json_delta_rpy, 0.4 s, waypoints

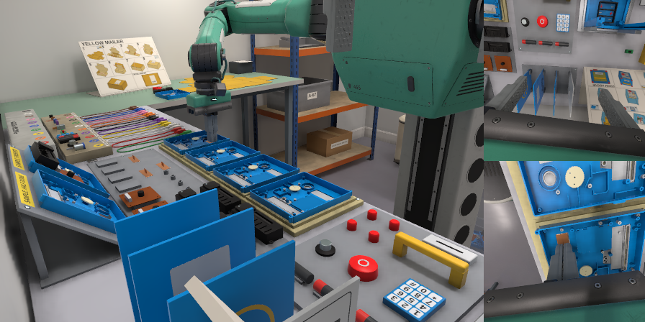R 412 -318 20, 0 0 -100, 99 12 0, 0. L 545 365 293, 0 0 -100, 0 100 0, 110. Camera 755 533 307, -42 -83 -37, -88 47 -5

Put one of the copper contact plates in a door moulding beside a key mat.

{"right": {"position": {"x": 0.8, "y": -0.6, "z": -1.0}, "rotation": {"roll": 0.0, "pitch": -0.1, "yaw": 0.0}, "grip": 0.12}, "left": {"position": {"x": -0.1, "y": 0.3, "z": 0.0}}}
